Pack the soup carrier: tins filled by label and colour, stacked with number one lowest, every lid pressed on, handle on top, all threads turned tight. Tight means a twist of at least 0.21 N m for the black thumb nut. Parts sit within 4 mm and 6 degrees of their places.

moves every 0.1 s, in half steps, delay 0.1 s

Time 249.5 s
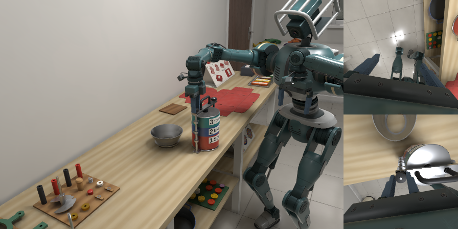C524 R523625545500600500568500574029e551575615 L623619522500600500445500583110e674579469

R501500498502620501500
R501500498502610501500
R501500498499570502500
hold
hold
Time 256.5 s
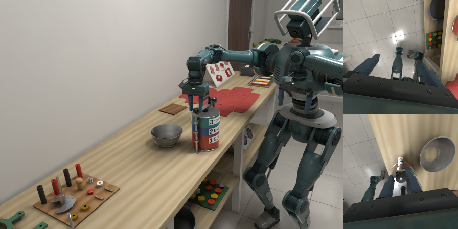C524 R523625545500600501409500541036e550578615 L623619522500600500445500583110e674579469

R500500500498382499500
R500500500500382500500
R500500500500382500500
R500500500501384498500
R500500500501382498500
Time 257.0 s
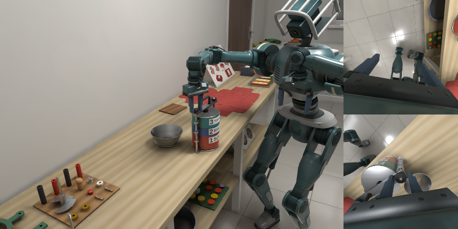C524 R523625545500600500422500438036e550579615 L623619522500600500445500583110e674579469

R501500498500386500500
R500500500500408500500
R499500502500438500488
R500500500500488500500
R500500500500536500500
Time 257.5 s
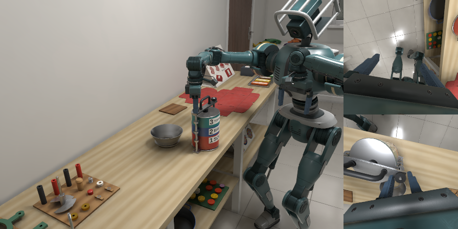C524 R523625545500600500487500401029e550580615 L623619522500600500445500583110e674579469

R501500498500578500500
R501500498499606502500e500490500
R501500498499616502495
R501500498500618500500
R501500498500618500500
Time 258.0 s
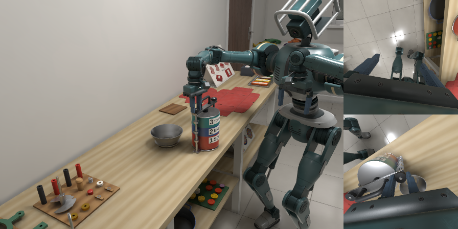C524 R523625545500600500414500450029e550579615 L623619522500600500445500583110e674579469

R501500498499618502500
R501500498499616502500
R501500498499618502500
R501500498500618500500
R501500498500618500500e503488500
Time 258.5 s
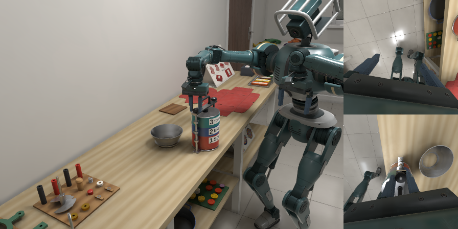C524 R523625545500600500410500544029e550578615 L623619522500600500445500583110e674579469

R501500498500618500500
R501500498502618501500
R501500498502618501500
R501500498499618502500
R501500498499618502500
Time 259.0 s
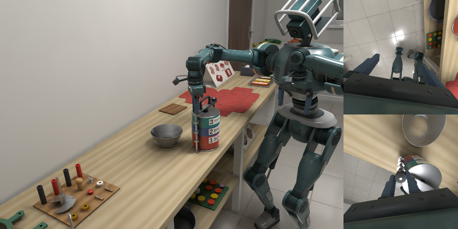C524 R523625545500600500497500600029e550576615 L623619522500600500445500583110e674579469

R501500498500618500500
R501500498500618500500
R501500498500618500500
R501500498500618500500
R501500498500610500500
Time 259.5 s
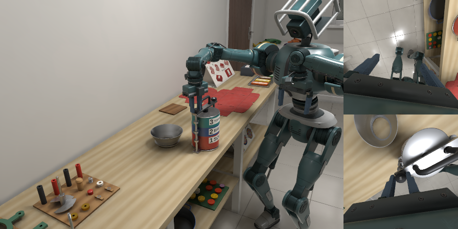C524 R523625545500600500588500548029e551575615 L623619522500600500445500583110e674579469

R501500498500570500500
hold
hold
hold
R501500498500452500510
